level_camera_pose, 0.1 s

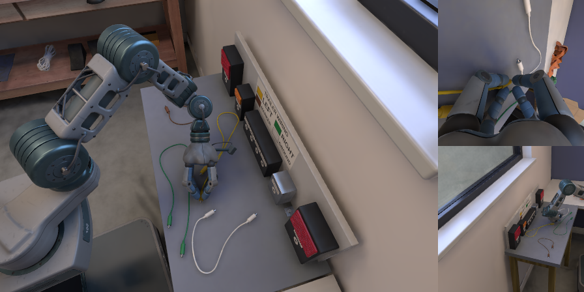R -54 731 299, 1 63 -77, -71 -54 -45, 16, tips 0 -19 157, 17 0 156, 0 16 156, -18 0 157. Base. Camera 1556, 0 84 54, 100 0 0
R487683325501563423429446455016t500500500i500500500m500500500r500500500 B500500500

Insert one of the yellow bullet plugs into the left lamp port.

R484683324499563423429445457015t500501500m500501499r503500499
